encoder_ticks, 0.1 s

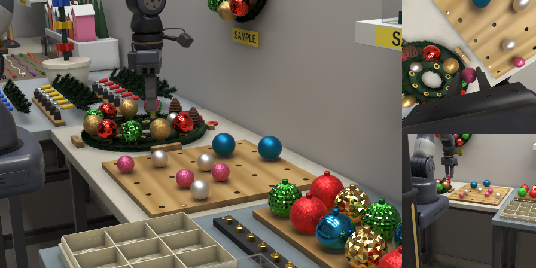R joints -3 27 105 0 48 27, 428 21 106, 0 -1 -100, -39 -92 0, 34. Torso joints 474. Base. Camera -32 -1342 423, 37 89 -26, 92 -40 -4
2009,2353,3241,2044,2598,2353,34,474,0,0,2048

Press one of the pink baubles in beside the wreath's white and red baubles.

1941,2394,3171,2047,2627,2418,31,474,0,0,2048
